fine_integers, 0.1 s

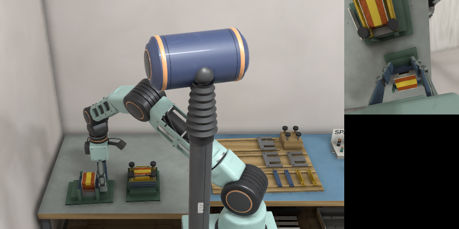R 424 426 58, 0 -1 -100, -100 -2 0, 61. Base. Camera -963 244 1170, 85 -4 -52, -6 -100 -1
42435,42560,5759,22372,-21976,92,6051,0,0,0

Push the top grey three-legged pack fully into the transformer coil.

42675,41840,8407,22649,-21765,-21,6051,-2,-9,0
